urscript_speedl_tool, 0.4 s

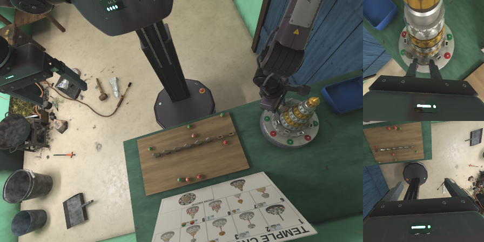R -359 322 199, 0 100 0, -97 0 -24, 110. L 238 671 255, 39 91 -16, -54 9 -83, 30. Base. Camera 778, -18 93 32, 98 19 0

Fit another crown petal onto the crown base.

speedl(in_tool([0.002, -0.002, 0.000, 0.00, 0.00, 0.00]), a=5) # right
rq_move(0) # right
speedl(in_tool([-0.002, 0.001, 0.009, 0.01, 0.00, 0.00]), a=5) # left
rq_move(254) # left
set_base([0.000, 0.000, 0.000])
